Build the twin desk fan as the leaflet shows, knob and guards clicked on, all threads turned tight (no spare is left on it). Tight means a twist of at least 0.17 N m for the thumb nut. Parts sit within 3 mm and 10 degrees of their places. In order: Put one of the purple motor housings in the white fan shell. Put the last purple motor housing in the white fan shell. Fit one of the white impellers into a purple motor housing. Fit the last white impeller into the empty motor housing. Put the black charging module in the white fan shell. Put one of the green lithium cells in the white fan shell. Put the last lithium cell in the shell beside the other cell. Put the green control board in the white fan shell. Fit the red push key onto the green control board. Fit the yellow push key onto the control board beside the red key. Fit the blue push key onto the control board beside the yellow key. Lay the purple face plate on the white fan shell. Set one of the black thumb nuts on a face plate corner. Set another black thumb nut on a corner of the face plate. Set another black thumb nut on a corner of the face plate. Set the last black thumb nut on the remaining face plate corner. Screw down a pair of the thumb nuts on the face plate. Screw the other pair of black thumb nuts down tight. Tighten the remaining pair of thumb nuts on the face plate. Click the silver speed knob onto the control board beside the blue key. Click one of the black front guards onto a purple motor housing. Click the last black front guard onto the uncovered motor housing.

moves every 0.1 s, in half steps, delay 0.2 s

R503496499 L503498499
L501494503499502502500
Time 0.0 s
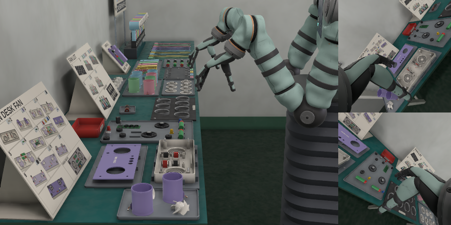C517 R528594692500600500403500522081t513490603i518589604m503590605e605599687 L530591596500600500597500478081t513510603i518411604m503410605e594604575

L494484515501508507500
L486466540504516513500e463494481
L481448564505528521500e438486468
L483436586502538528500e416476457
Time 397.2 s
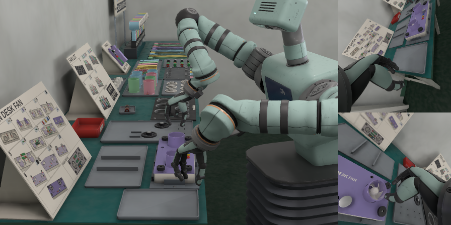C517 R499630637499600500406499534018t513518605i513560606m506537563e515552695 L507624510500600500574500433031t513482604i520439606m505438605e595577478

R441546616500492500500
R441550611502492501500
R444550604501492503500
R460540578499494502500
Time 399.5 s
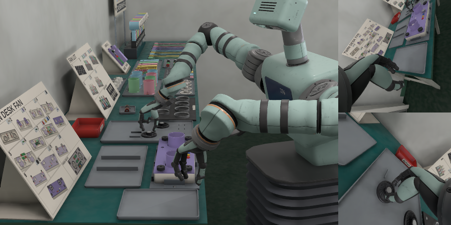C517 R475651679500600500402500522018t513518605i513560606m506537563e536569728 L508624510500600500574500433031t513482604i520439606m505438605e595577478

hold
R502496501
Rt500504500i500496500
Rt500506500i500494500
Rt500506500i500494500
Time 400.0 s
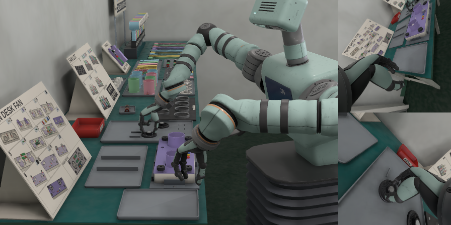C517 R475653679500600500402500522018t513518605i513560606m506537563e535569727 L508624510500600500574500433031t513482604i520439606m505438605e595577478

Rt500505500i500494500
Rt500501500i500497500
Rt500504498i500494498m500500499
R502498501t500508498i501491497m500500497
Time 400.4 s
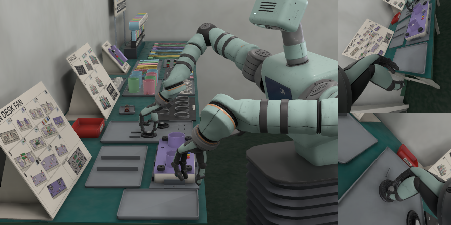C517 R475653679500600499402500522010t513523605i513555606m506537563e535569727 L508624510500600500574500433031t513482604i520439606m505438605e595577478

Rt501509497
Rt501510498i501492498m500500497
Rm500500497
Rt501509498
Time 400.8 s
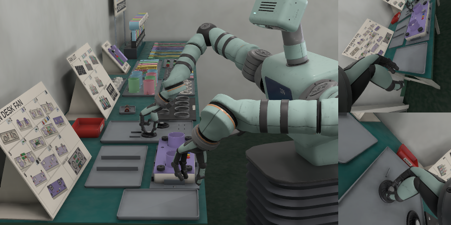C517 R475653679500600499402500522009t513524604i513553605m506537560e535569727 L508624510500600500574500433031t513482604i520439606m505438605e595577478

Rm500500497
hold
R502494501
R502480501m500500498
R503462499
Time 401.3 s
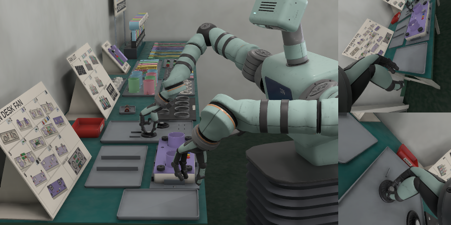C517 R475653679500600500402500522009t513524604i513554606m506537556e535569727 L508624510500600500574500433031t513482604i520439606m505438605e595577478

R506438488
R509420469m500501498
R518416438
R526422410
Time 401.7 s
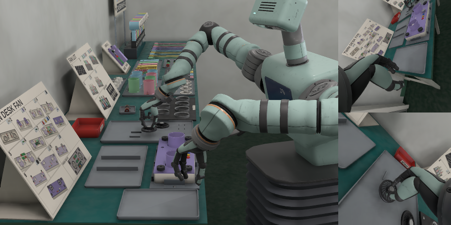C517 R475645678500600499402500522009t513524604i513554606m506537554e538568728 L507624510500600500574500433031t513482604i520439606m505438605e595577478

R529446391e437458434
R532472381e424456412
R532486380
R534494380
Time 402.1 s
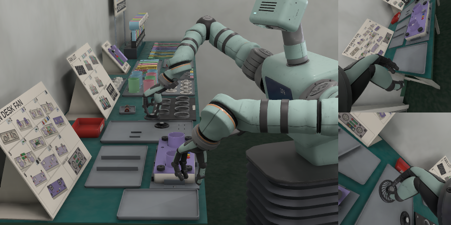C517 R480630660499600499402500522009t513524604i513554606m506538553e531561721 L508624510500600499574500433031t513482604i520439606m505438605e595577478

R535496383
R532498384
R533498382
R533498382
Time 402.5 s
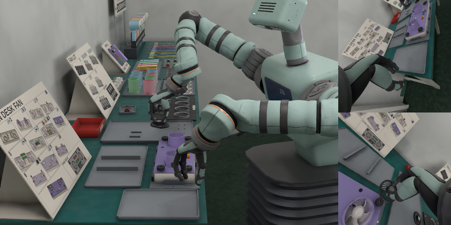C517 R487628633499600500403499522009t513524604i513554606m506538553e515554697 L507624510500600499574500433031t513482604i520439606m505438605e595577478

R533496382
R533496387
R530500398
R525506416
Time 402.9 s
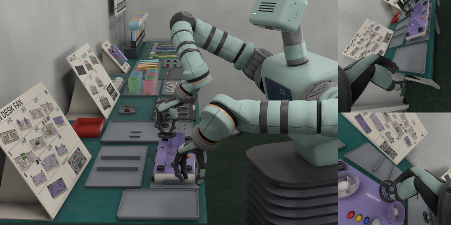C517 R494628607500600500403500522009t513524604i513554606m506538553e508553669 L508624509500600500574500433031t513482604i520439606m505438605e595577478

R516514447
R507520477
R502514496
R499502502
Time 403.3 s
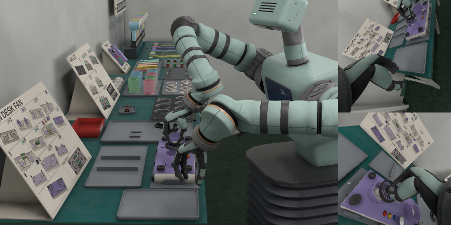C517 R499631587500600500403500522009t513524604i513554606m506538553e509556648 L508624509500600500574500433031t513482604i520439606m505438605e595577478

hold
hold
hold
hold
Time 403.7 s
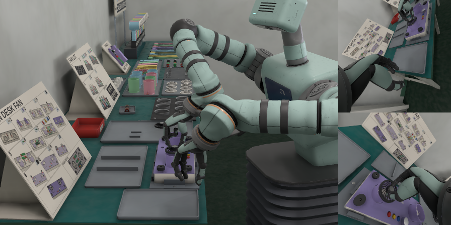C517 R499632587500600500402500522009t513524604i513554606m506538553e509556648 L508624510500600500574500433031t513482604i520439606m505438605e595577478

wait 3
R502496505
hold
R503498504
hold
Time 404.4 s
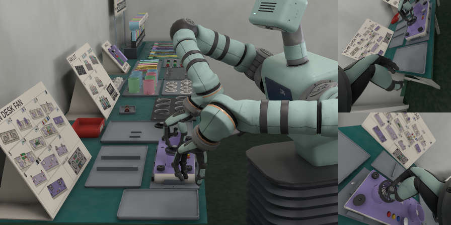C517 R499632587500600500402500522009t513524604i513554606m506538553e509556649 L508624509500600500574500433031t513482604i520439606m505438605e595577478

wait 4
R500498500t500510497i502489496
R500502500501500503500t500511497i502488496
R500508500t500512497
R502512501t501512497
R502514501
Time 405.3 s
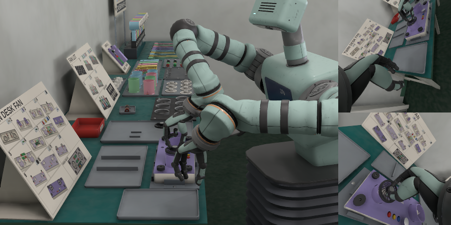C517 R499633587499600500402499522009t512524604i513553605m506538553e509557647 L508624509500600500574500433031t513482604i520439606m505438605e595577478

R501514503
R501516503
R500518504
hold
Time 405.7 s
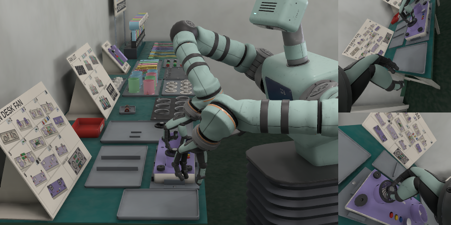C517 R499635587498600500402498522009t512524604i513553605m506538553e508558647 L508624510500600500574500433031t513482604i520439606m505438605e595577478

R500516504
R500514504
R500508504
R500500504
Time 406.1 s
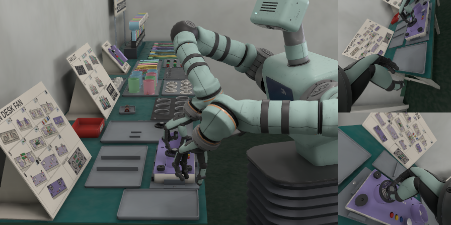C517 R499635587499600499402499522009t512524604i513553605m506538553e508558647 L508624509500600500574500433031t513482604i520439606m505438605e594577478

R500494504
R503490504
R503486504
hold
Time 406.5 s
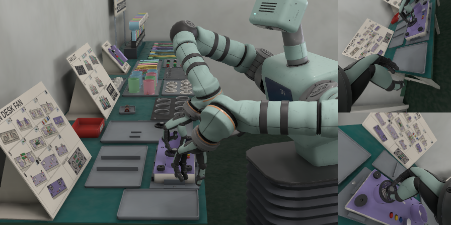C517 R498635587499600500402499522009t512524604i513553605m506538553e509557647 L507624509500600500574500433031t513482604i520439606m505438605e595577478

hold
hold
hold
hold
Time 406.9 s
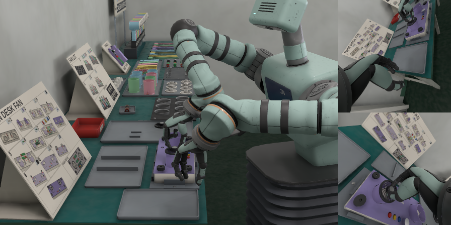C517 R499633587499600500402499522009t512524604i513553605m506538553e509557647 L508624509500600500574500433031t513482604i520439606m505438605e595577478

R501500503
R501504503
R501504503
R502504501t501509498i501491498
